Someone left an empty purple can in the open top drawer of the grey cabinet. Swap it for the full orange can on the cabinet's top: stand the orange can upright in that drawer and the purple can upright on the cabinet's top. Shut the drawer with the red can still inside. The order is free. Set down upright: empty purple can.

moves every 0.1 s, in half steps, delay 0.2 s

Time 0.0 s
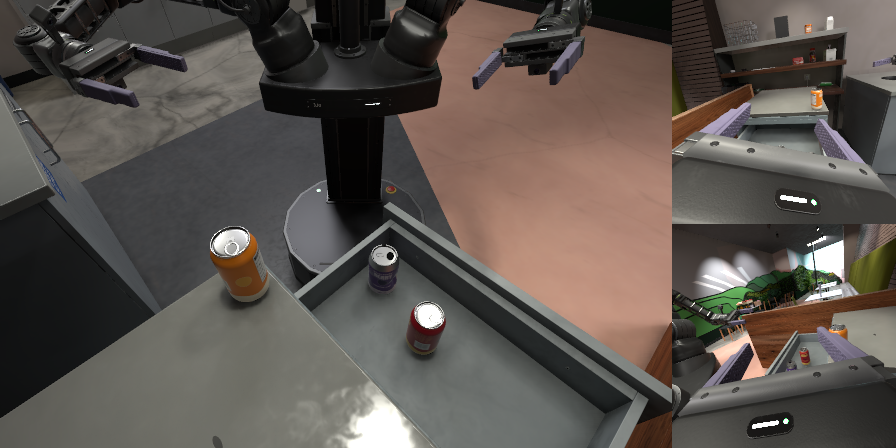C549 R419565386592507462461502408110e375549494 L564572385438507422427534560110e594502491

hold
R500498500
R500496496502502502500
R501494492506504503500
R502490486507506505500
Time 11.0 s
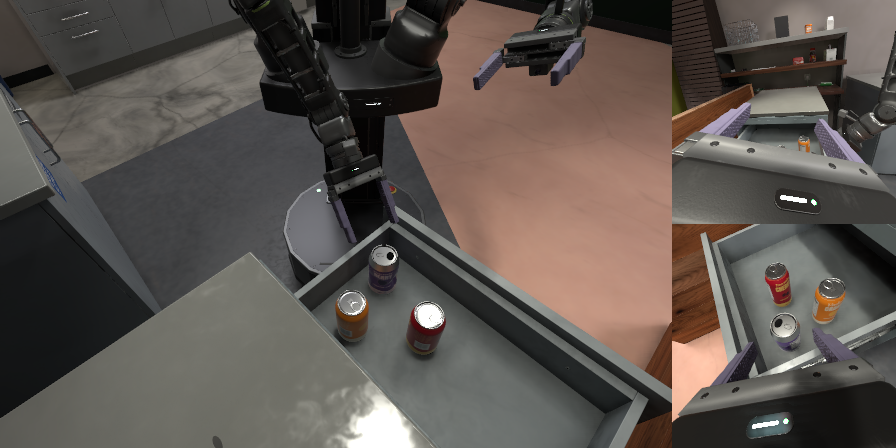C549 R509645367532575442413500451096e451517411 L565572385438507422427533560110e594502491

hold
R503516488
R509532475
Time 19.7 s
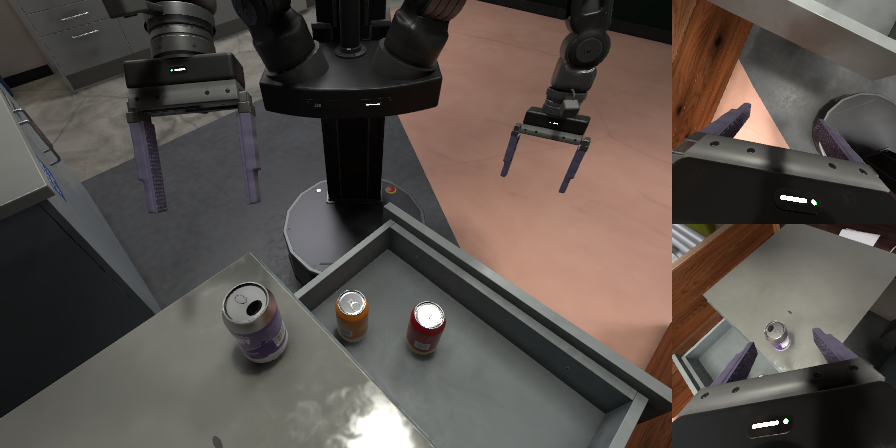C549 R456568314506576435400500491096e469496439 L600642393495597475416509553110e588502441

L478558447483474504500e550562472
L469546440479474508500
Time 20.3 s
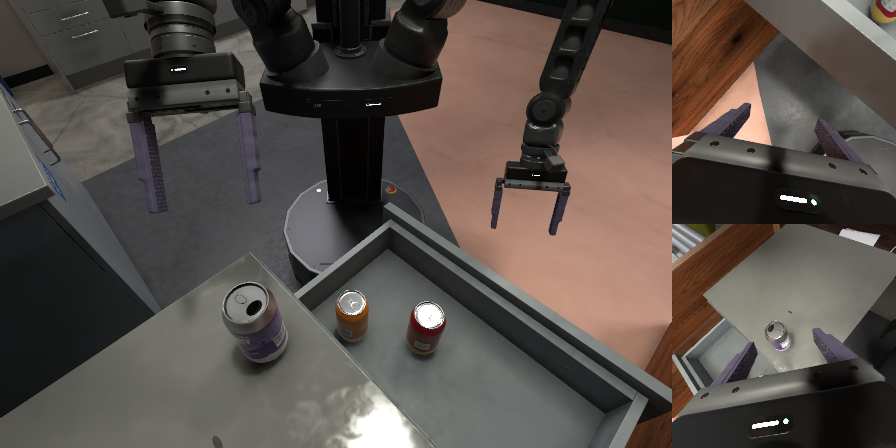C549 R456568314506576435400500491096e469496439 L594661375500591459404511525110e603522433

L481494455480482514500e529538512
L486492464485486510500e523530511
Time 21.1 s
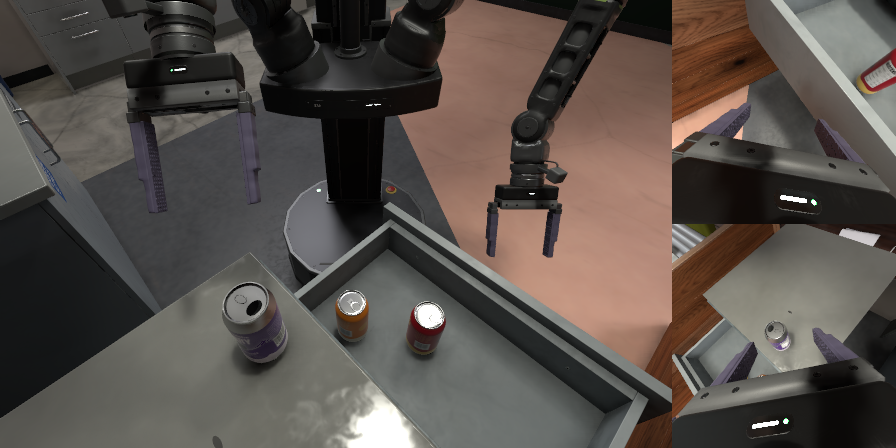C549 R456568314506576435400500491096e469496439 L588661361497581441400500504110e610531436

hold
hold
L498496504
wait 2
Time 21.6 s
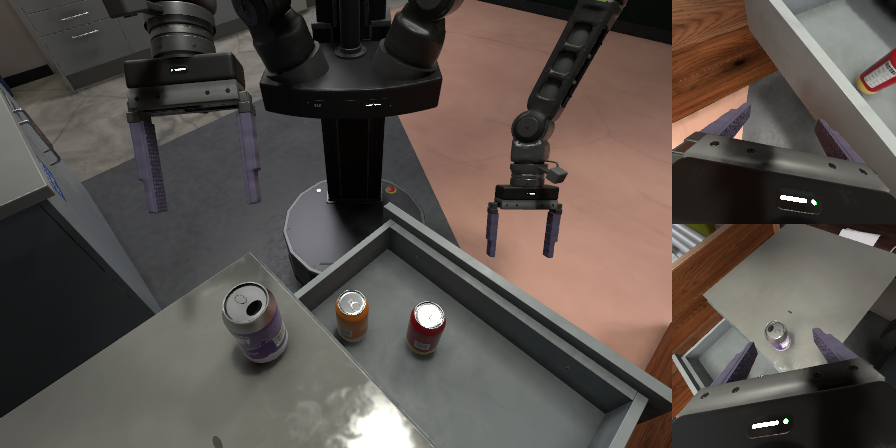C549 R456568314506576435400500491096e469496439 L588661361497581441400500504110e610531436

hold
L484496486500500498486
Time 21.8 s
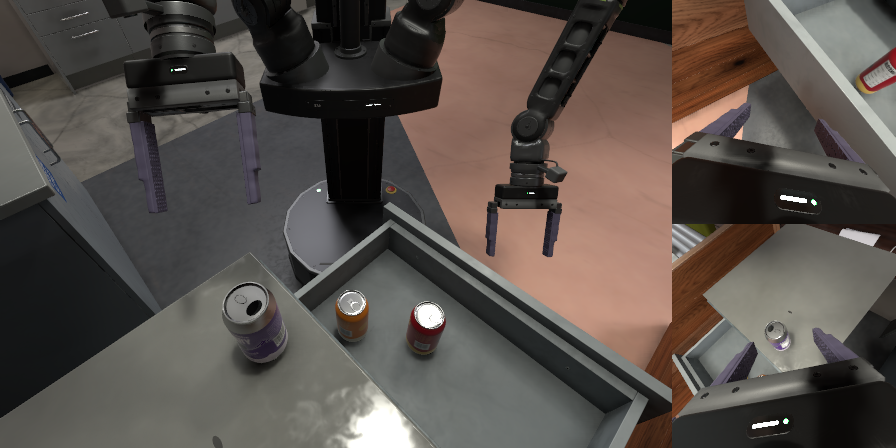C549 R456568314506576435400500491096e469496439 L588661361497581441400500504110e610531436

L469496472
L462498467
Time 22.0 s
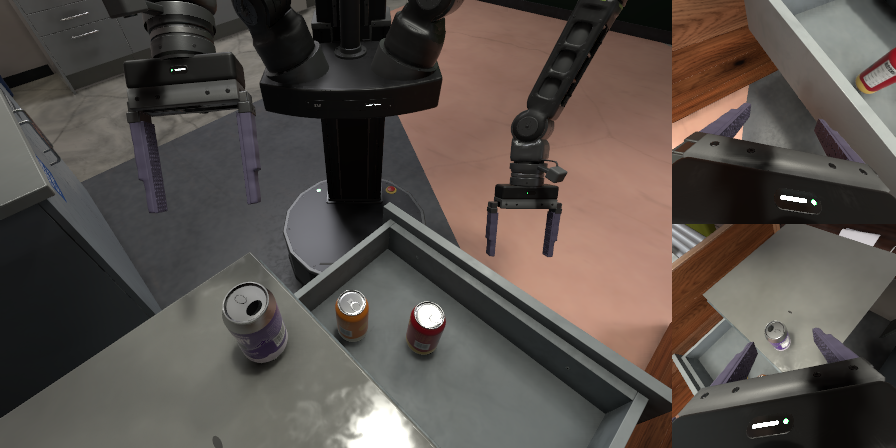C549 R456568314506576435400500491096e469496439 L587661360497581441400500504110e609531434

L460498467
L460498467
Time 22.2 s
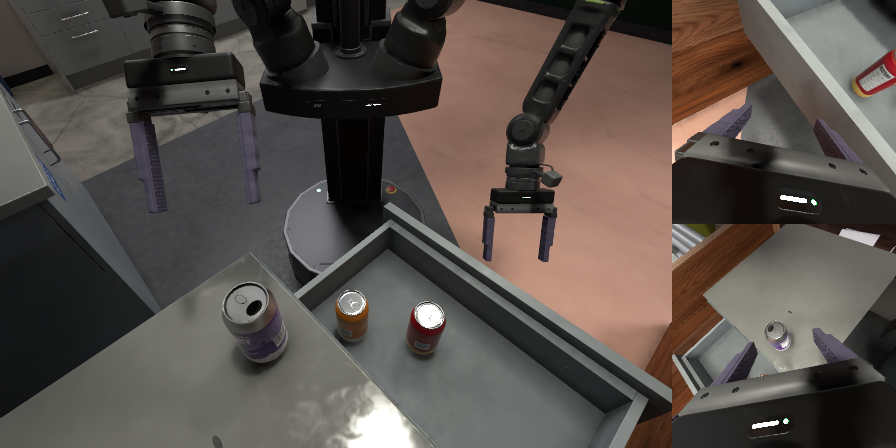C549 R456568314506576435400500492096e469496439 L583661356498581441400500504097e607531430

L460498465
L449498455498500500500
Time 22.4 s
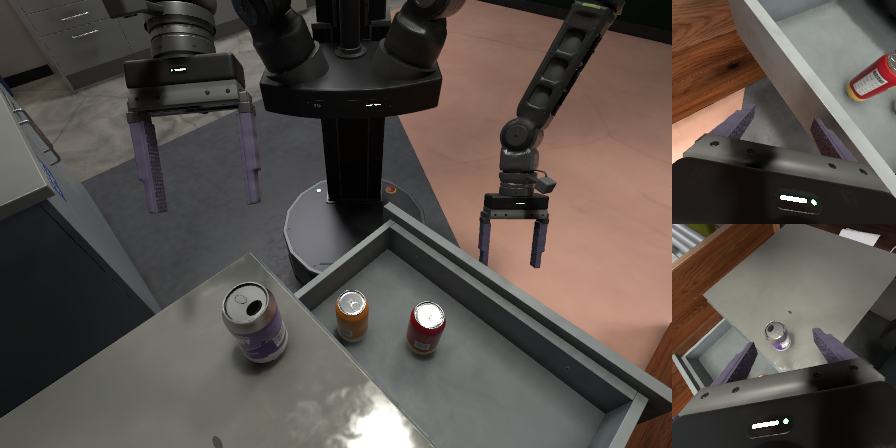C549 R456568314506576435400500491096e469496439 L579661352498581441400500504095e604532426

L437498442
R498500500 L427498435496500502500
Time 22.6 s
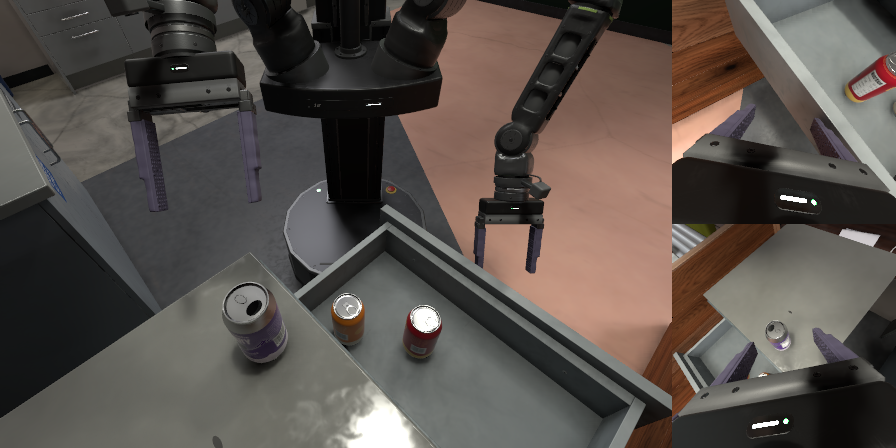C549 R456568314506575435400500491096e469496439 L574661348498581441400501504095e601532422

L424496432494500501500
L422494430494500501500
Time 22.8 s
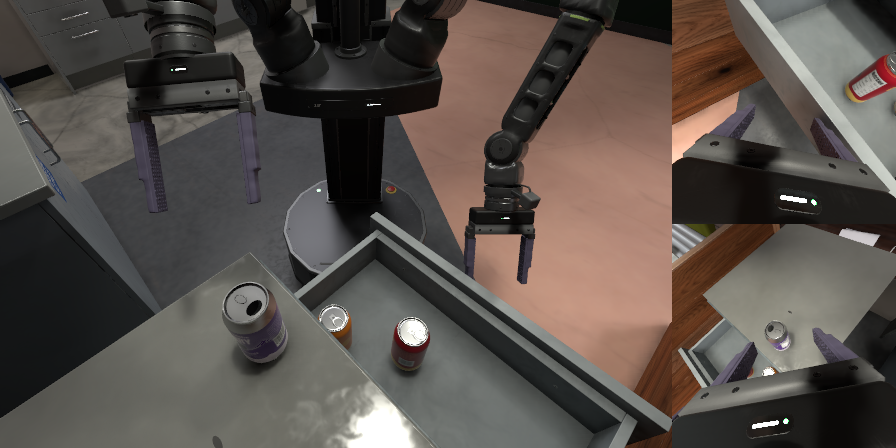C549 R456568314506576435400500492096e469496439 L567661341498580441400501504096e595534416

R498498504 L422494430494500501500
L420494430
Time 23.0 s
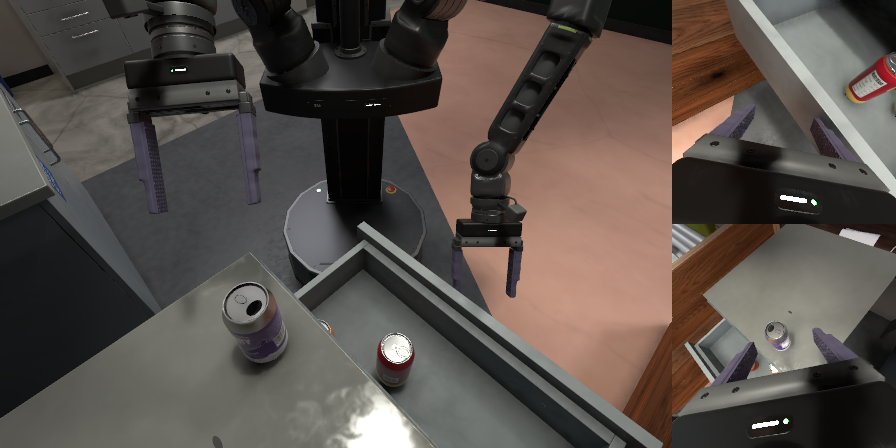C549 R456568314506576435400500491096e469496439 L559661333498579439400501504095e589536410

L422494430494502503500e437522458
L422494430494502503500e438522464
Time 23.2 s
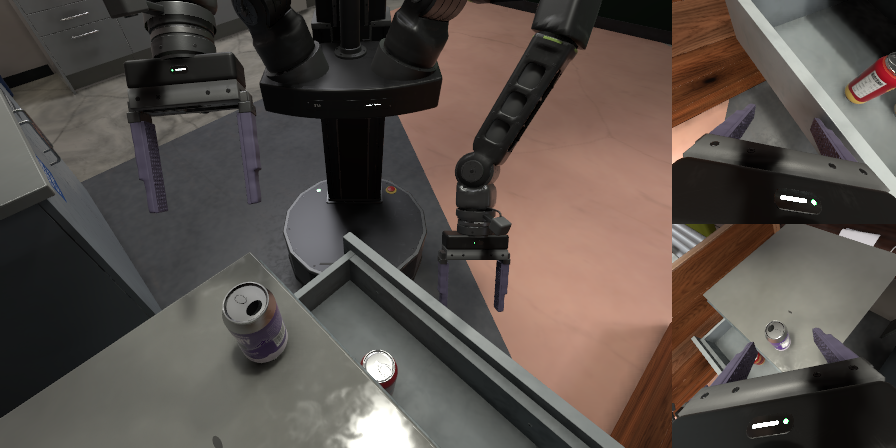C549 R456568314506576435400500491096e469496439 L551661326499579438400502504095e582538405

L424496432494500503500e433524468
L425496434e433526472
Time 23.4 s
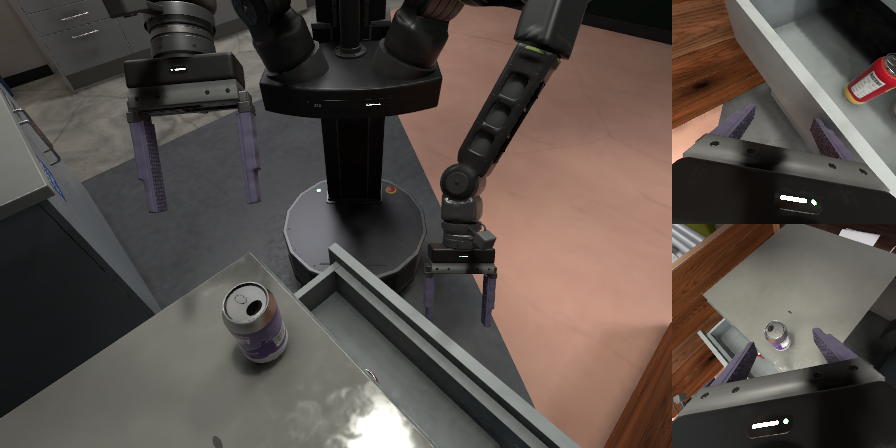C549 R456568314506576435400500491096e469495439 L542661318498577437400501505095e575540401

L429496439496500502500
L440496448
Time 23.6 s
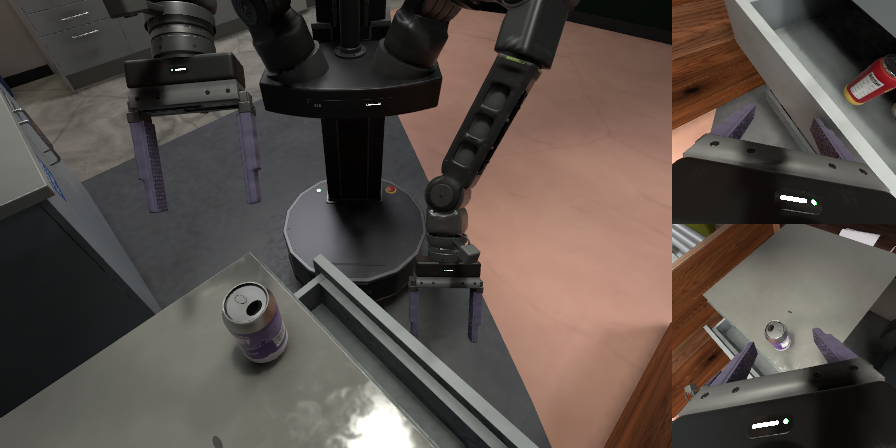C549 R456568314506576435400500492096e469495439 L534661311498577436400501504096e567543398

L453496458
L467496472
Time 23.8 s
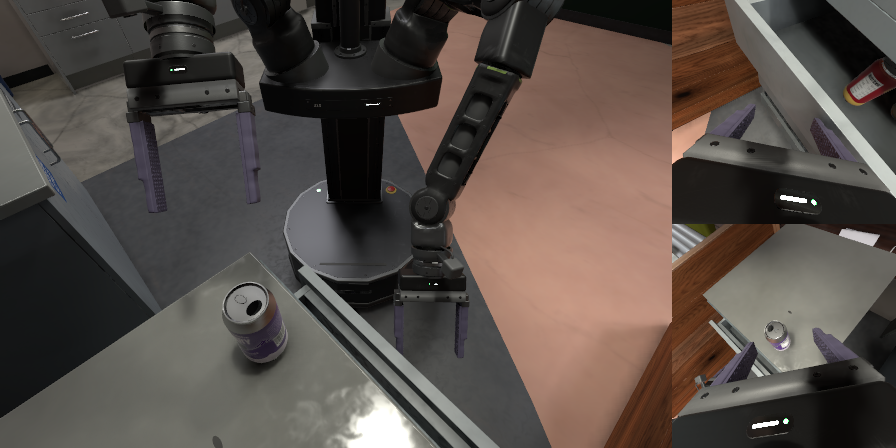C549 R456568314506576435400500492096e469495439 L527661304498576435400501504096e559545395

R500498502 L480496481
L491496493
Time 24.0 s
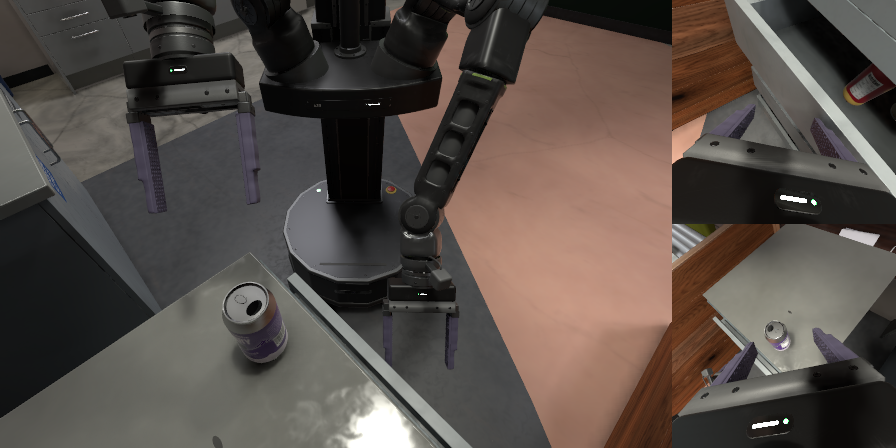C549 R456568314506576435400500491096e469495439 L523661301498576435400501505096e555547395

L496496498
hold
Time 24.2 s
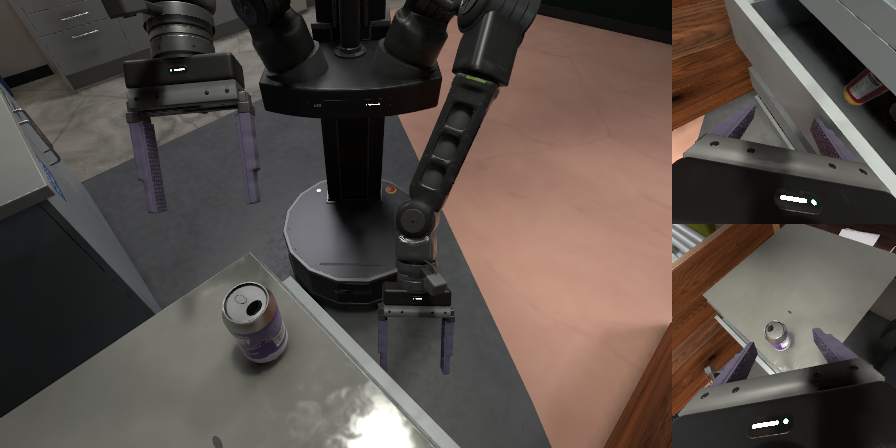C549 R456568314506576435400500491096e469495439 L522661300498576435400501505096e554548394

hold
L496496498
L495496495
L491496493
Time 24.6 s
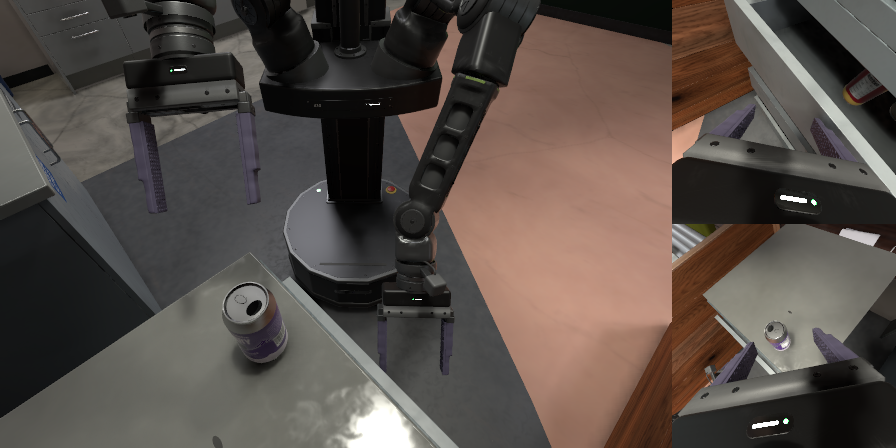C549 R456568314506576435400500491096e469495439 L522661300497576435400501505096e554548394

L489496491
L489496491
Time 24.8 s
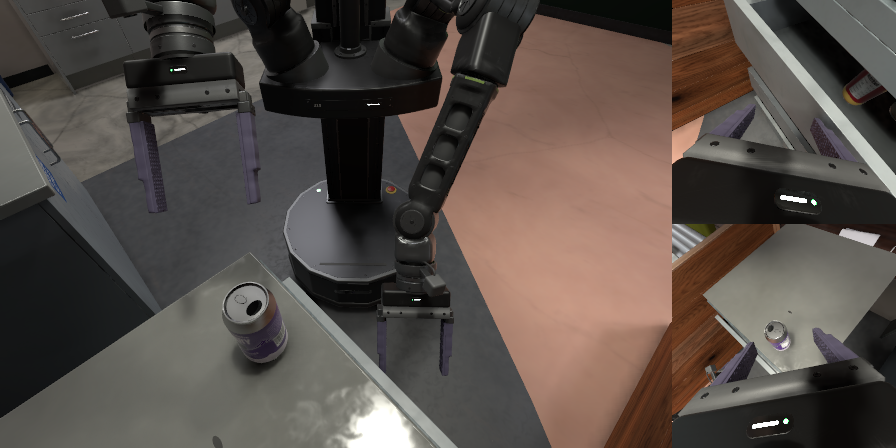C549 R456568314506576435400500491096e469495439 L522661299497576435400501505095e553548394

L491496493
L491496493
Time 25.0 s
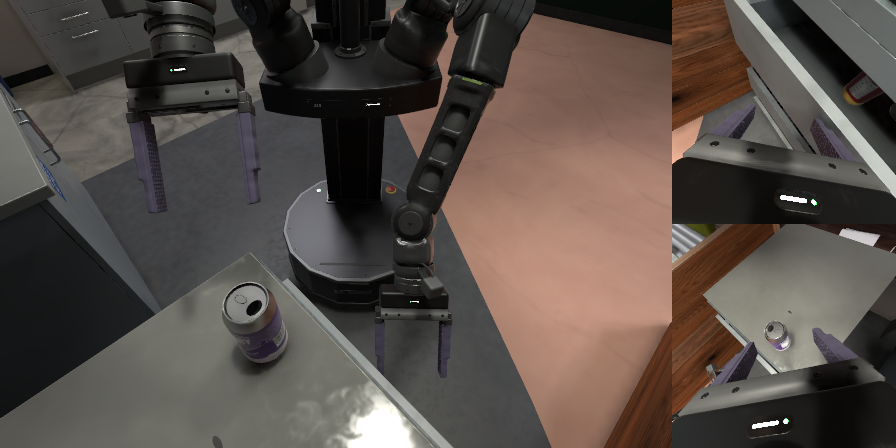C549 R456568314506576435400500491096e469495439 L521661298498576435400501505096e551549394

L491498493
L493500495
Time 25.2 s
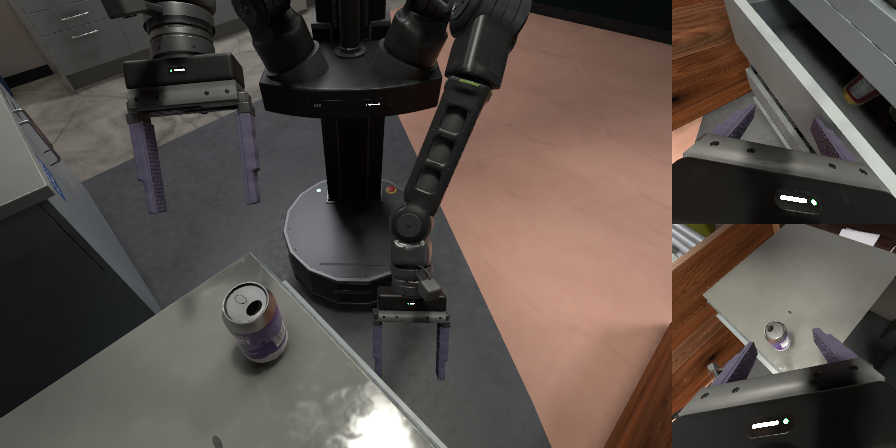C549 R456568314506576435400500492096e469495439 L520661297497576435400501505096e550549394

L493498495
L500498502
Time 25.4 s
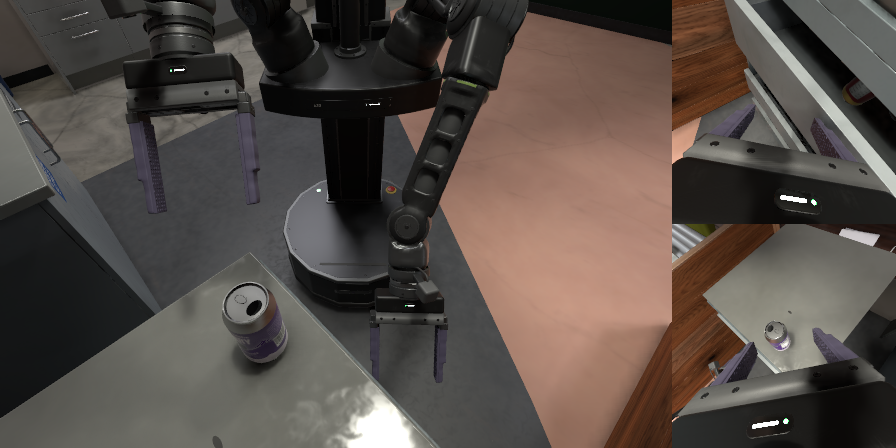C549 R456568314506576435400500492096e469495439 L519661297497576435400500505095e549550394

L502498502
hold
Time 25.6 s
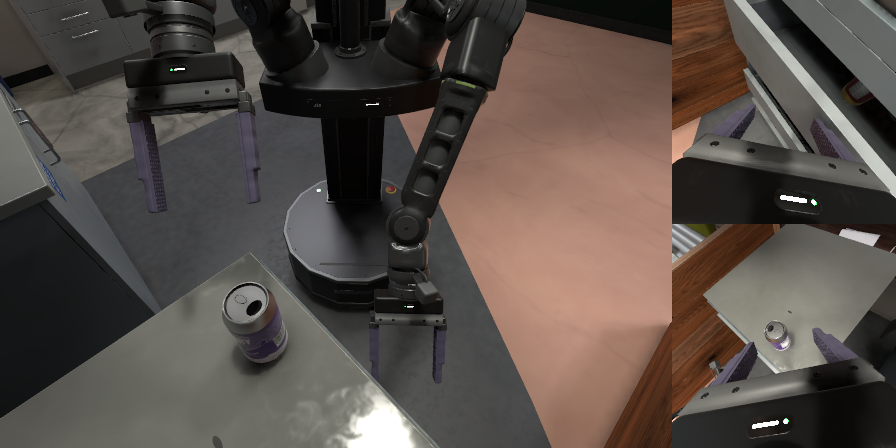C549 R456568314506576435400500491096e469495439 L519661297497576435400501505095e549550394

hold
hold
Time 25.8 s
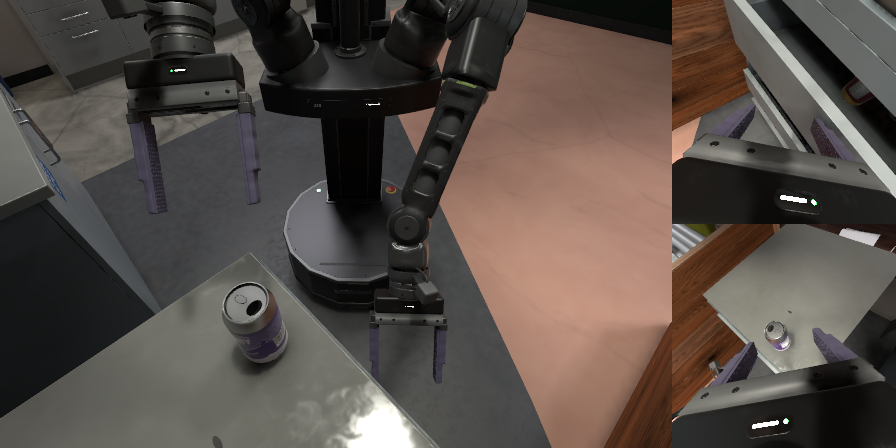C549 R456568314506576435400500492096e469495439 L519661297497576435400500505096e550549394

hold
L514492514
L529486528
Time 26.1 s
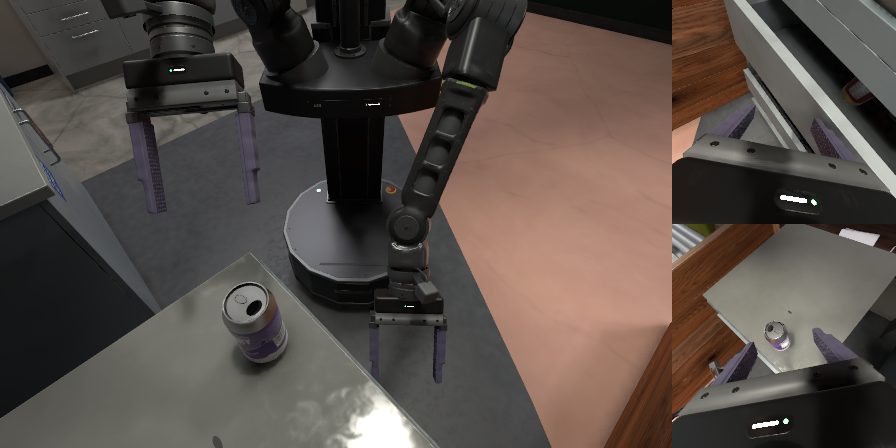C549 R456568314506576435400500492096e469495439 L519661297497576435400500505096e550550394

L545478542
L556470553
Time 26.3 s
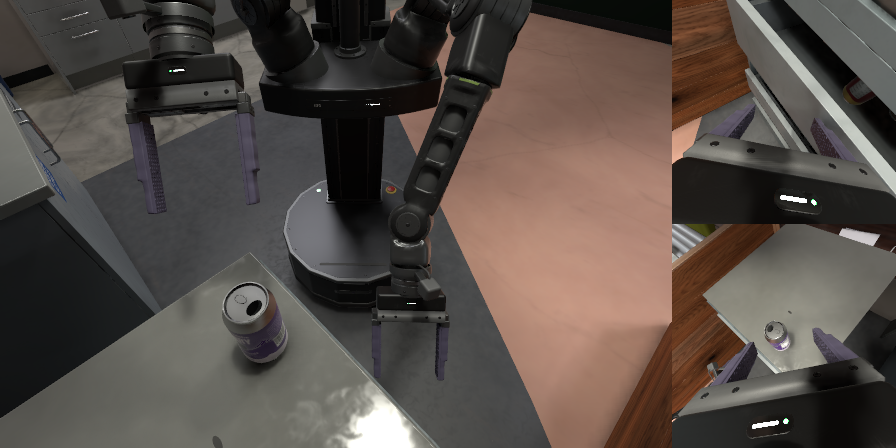C549 R456568314506576435400500491096e469495439 L522659299497576435400501505096e553547395

L556460553
L550456548
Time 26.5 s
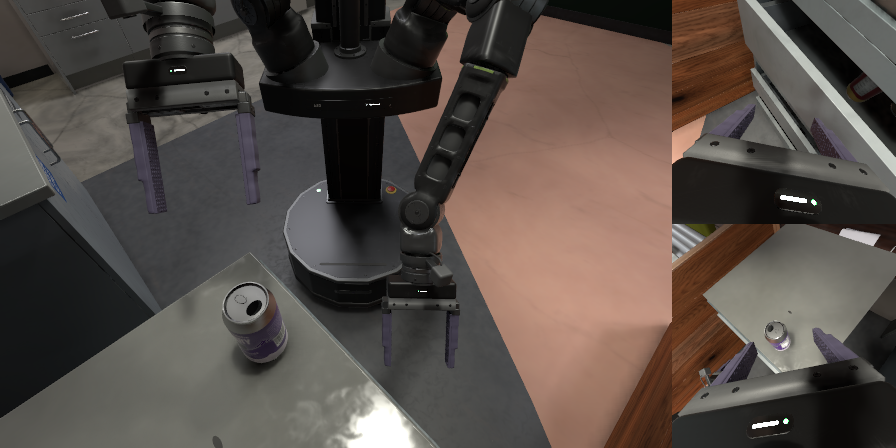C549 R456568314506576435400500491096e469495439 L528656305497575434400500505096e561541397

L542460539
L532468532
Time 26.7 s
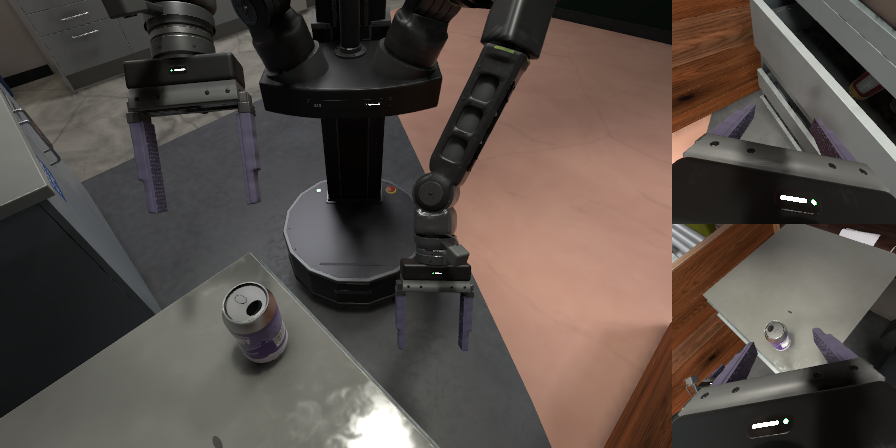C549 R456568314506576435400500491096e469495439 L533651310497575434400500505096e567535400

L521476523
L514484514
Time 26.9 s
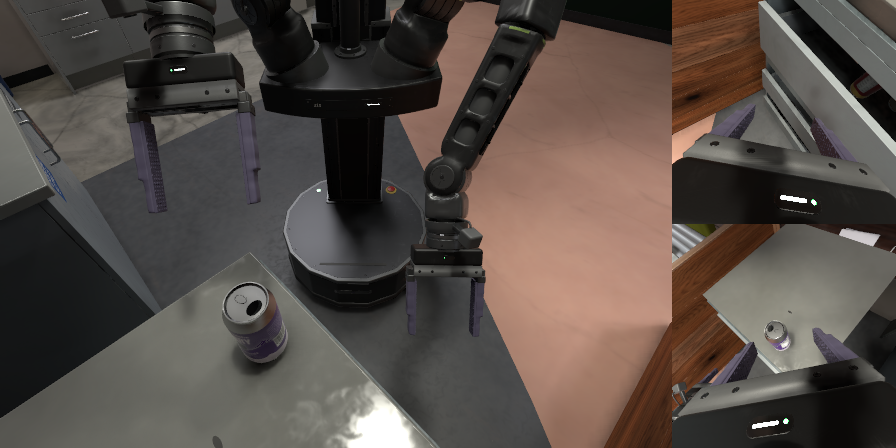C549 R456568314506576435400500491096e469495439 L537648314497575434400500505096e571531403

L507492507
hold
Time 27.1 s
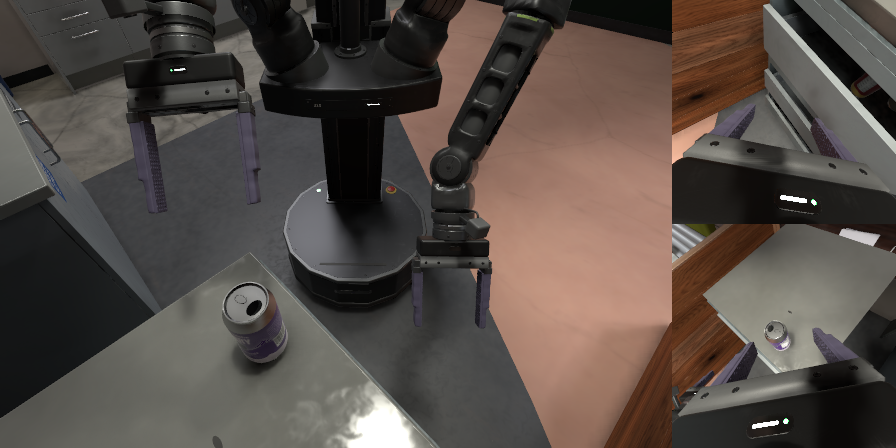C549 R456568314506576435400500491096e469495439 L539646315497575434400500505096e572529404

hold
hold
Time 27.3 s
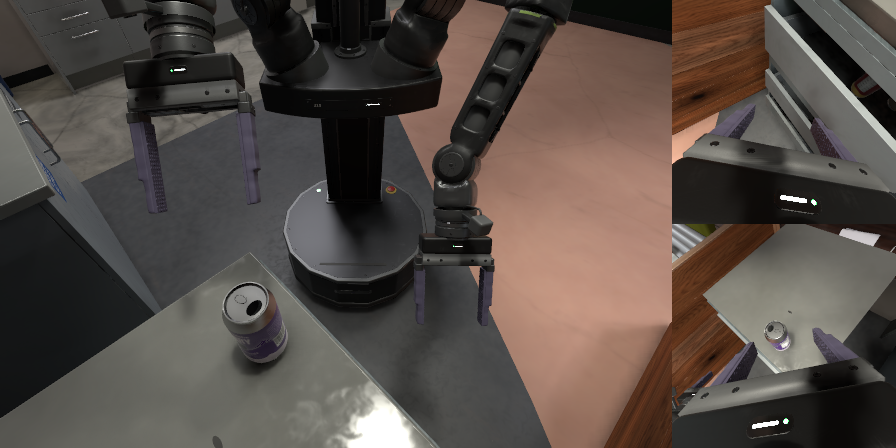C549 R456568314506576435400500491096e469495439 L539646315497576435400500505096e572529404

hold
hold
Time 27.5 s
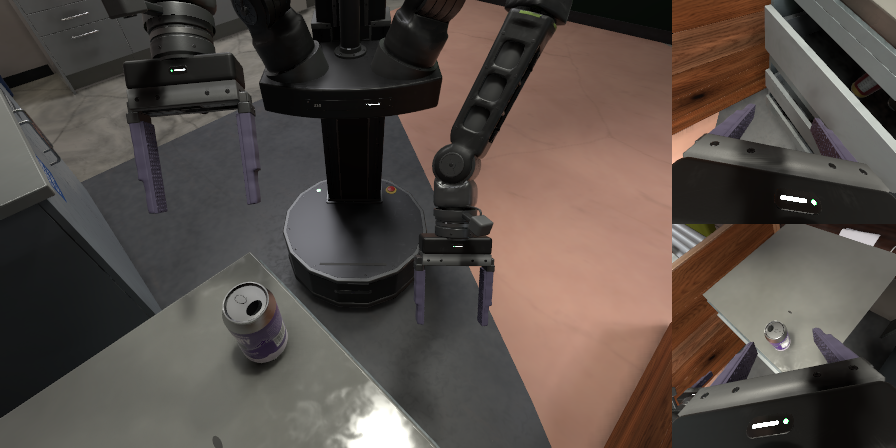C549 R456568314506576435400500491096e469495439 L539646315497576435400500505096e572529404

hold
hold
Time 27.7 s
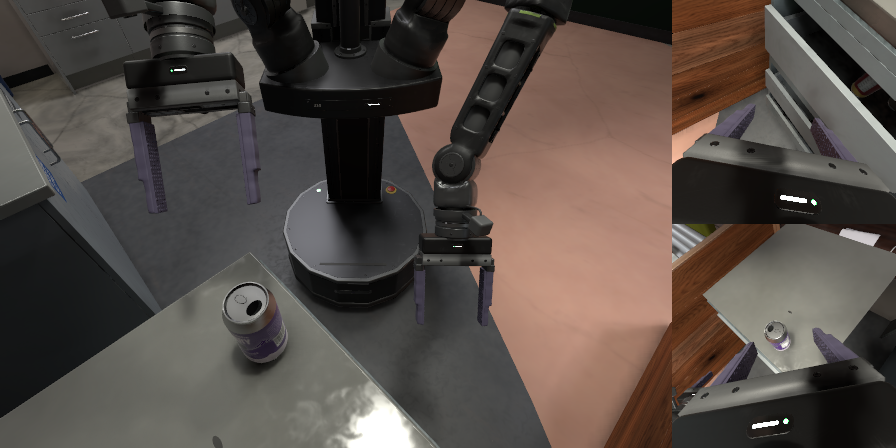C549 R456568314506576435400500491096e469495439 L539646315497576435400500505096e572529404

hold
hold
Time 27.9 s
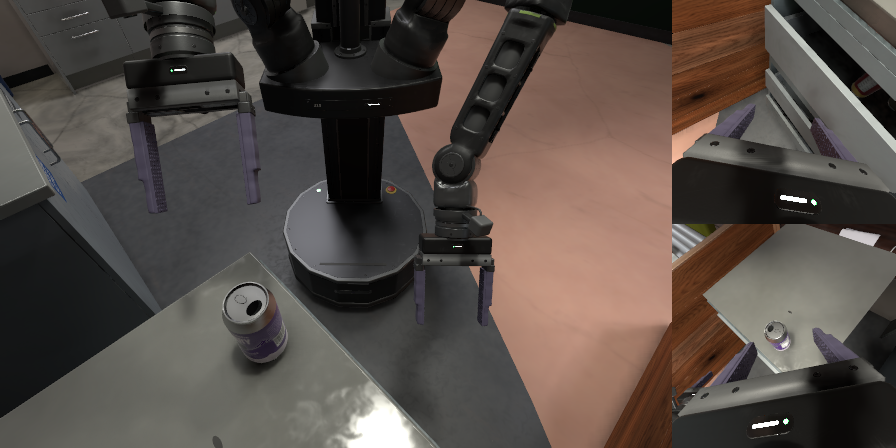C549 R456568314506576435400500491096e469495439 L539646315497576435400500505096e572529404

done
